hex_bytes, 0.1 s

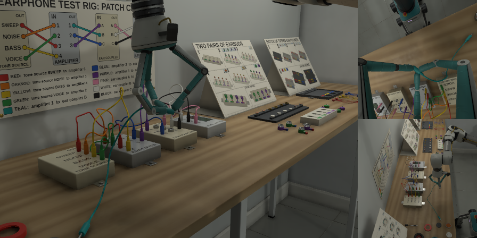R -20 180 683, 16 99 0, -99 16 4, 13, tips 0 -17 165, 10 5 166, -9 5 166. Base. Camera 318, 0 25 97, 100 0 0

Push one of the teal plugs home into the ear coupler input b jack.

7EE7A07137DF80A82CFFF80080F7F77F27F37F880D7F37F9800800800
